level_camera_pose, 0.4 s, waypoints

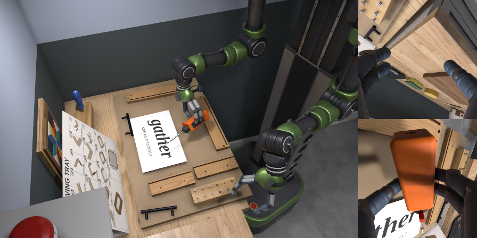R 43 995 823, 34 73 -59, 44 -68 -59, 35, tips 0 -27 145, 12 25 145, -12 26 146. L 201 946 428, -57 79 -24, 72 33 -61, 73, tips 0 46 145, 12 -44 146, -12 -45 147. Base. Camera 1951, -2 77 64, 100 3 0
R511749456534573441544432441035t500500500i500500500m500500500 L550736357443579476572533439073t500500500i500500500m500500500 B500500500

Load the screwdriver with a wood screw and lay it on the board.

R504755470524590464580461455020t500536484i500469487m500469487
